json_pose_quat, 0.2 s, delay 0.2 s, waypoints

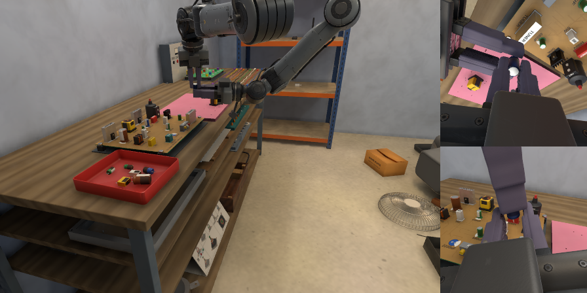R 325 55 899, 78 62 5, 59 -77 25, 24. L 324 63 928, 18 -18 -97, 67 74 -1, 15. Base. Camera -343 733 1127, 58 -69 -43, -77 -63 -3
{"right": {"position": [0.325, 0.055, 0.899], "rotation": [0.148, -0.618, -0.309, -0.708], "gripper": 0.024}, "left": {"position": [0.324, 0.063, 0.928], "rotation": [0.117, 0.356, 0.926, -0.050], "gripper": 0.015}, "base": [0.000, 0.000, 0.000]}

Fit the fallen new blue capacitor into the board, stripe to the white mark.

{"right": {"position": [0.321, 0.052, 0.899], "rotation": [0.149, -0.620, -0.308, -0.706], "gripper": 0.028}, "left": {"position": [0.323, 0.064, 0.931], "rotation": [0.117, 0.356, 0.926, -0.049], "gripper": 0.000}, "base": [0.000, 0.000, -0.001]}
